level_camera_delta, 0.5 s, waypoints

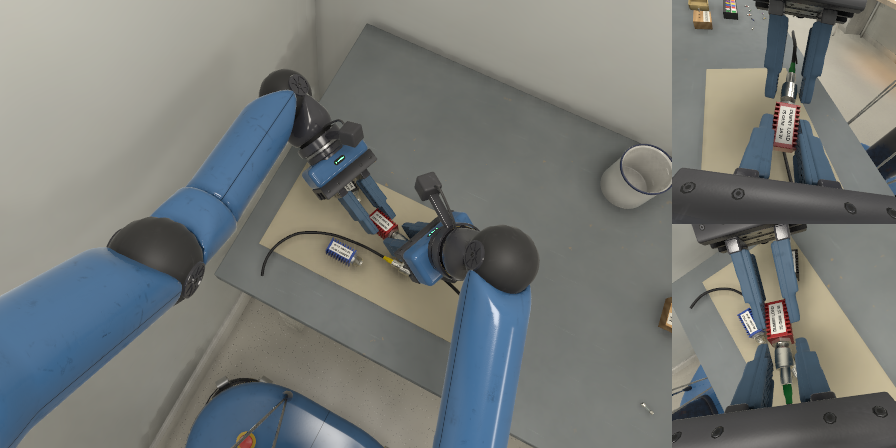R 100 754 222, -35 87 35, 76 4 65, 26. L 66 771 259, 60 42 -68, -75 0 -66, 24. Base. Camera 871, 0 95 31, 100 0 0

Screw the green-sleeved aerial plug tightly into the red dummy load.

R496504495572460419500 L501499500501500500476 B500499499
